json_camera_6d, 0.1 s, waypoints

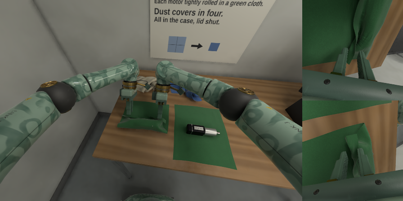R 43 70 565, -8 94 32, -12 31 -94, 22. L -110 54 582, -7 95 31, -11 30 -95, 22. Base. Head 3 49. Camera 520, 0 -66 -75
{"right": {"position": [0.043, 0.070, 0.565], "rotation": [0.989, 0.112, -0.092, -0.123, 0.313, -0.942], "gripper": 0.022}, "left": {"position": [-0.110, 0.054, 0.582], "rotation": [0.991, 0.102, -0.085, -0.113, 0.304, -0.946], "gripper": 0.022}, "base": [0.000, 0.000, 0.000], "head": [0.050, 0.850]}

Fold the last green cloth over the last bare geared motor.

{"right": {"position": [0.043, 0.060, 0.563], "rotation": [0.990, 0.110, -0.091, -0.126, 0.376, -0.918], "gripper": 0.024}, "left": {"position": [-0.109, 0.044, 0.581], "rotation": [0.991, 0.103, -0.086, -0.118, 0.364, -0.924], "gripper": 0.023}, "base": [0.000, 0.000, 0.000], "head": [0.053, 0.851]}
